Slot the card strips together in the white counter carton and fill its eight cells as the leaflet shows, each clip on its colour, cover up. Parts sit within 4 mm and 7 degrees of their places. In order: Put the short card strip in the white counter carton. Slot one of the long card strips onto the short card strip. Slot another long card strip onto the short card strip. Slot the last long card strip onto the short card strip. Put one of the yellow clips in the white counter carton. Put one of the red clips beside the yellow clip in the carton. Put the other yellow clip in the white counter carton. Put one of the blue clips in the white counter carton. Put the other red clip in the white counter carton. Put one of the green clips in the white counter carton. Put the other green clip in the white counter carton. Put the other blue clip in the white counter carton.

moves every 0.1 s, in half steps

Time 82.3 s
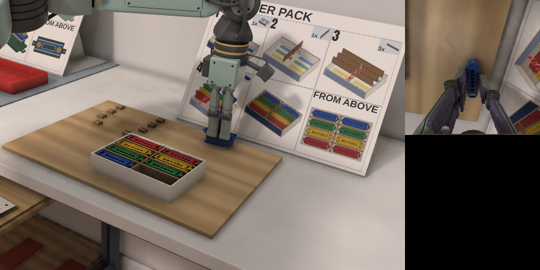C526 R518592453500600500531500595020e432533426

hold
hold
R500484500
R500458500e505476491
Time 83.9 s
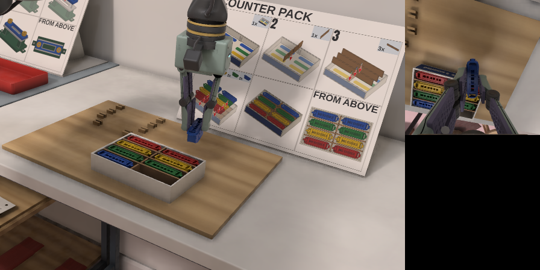C526 R505580430500600501595500467019e415531428

R477500457498588500500e479518506
R475502458500590500500e481518505
R475500458500588500500e483522507
R475500458498586502500e485520507
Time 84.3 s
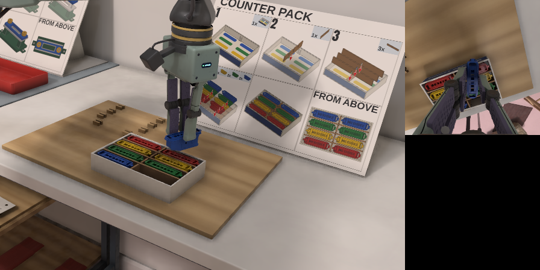C526 R499580421501600501555500417019e410535429

R475500458498588502500e485518505
R474500456500590500500e482506501
R474500456500588500500e479494497
R475502458500586502500e486498498
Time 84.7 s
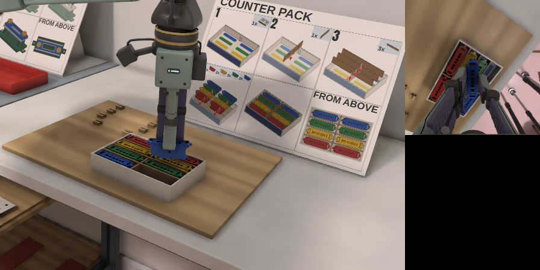C526 R494580412500600500495501400019e407536429

R478508463498580502500e490516504
R483516472498560500500e493524505
R489518482498538500500
R494512491
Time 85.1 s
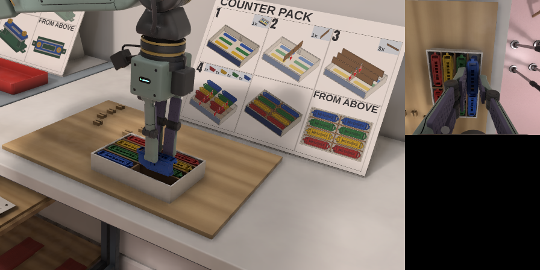C526 R490583406500600500451500413019e405540430

R500502498500504500500
hold
hold
R500510500
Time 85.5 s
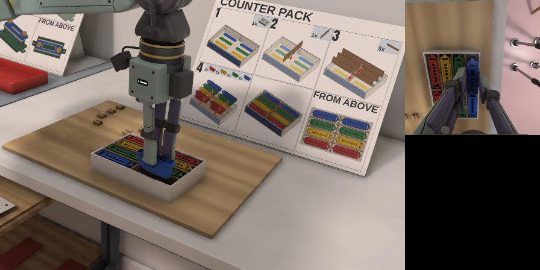C526 R490583406500600500449500414019e405540430

R500522500
R500530500
R500530500
R500520500
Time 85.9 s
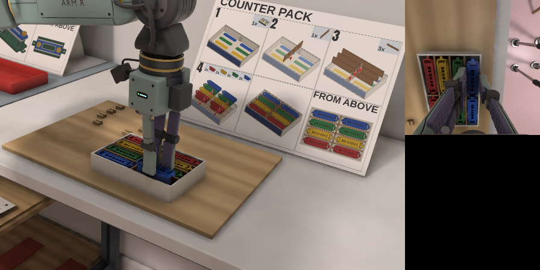C526 R490589406500600500449500414019e405543431

hold
hold
R500500500
R500500500500500500515
hold
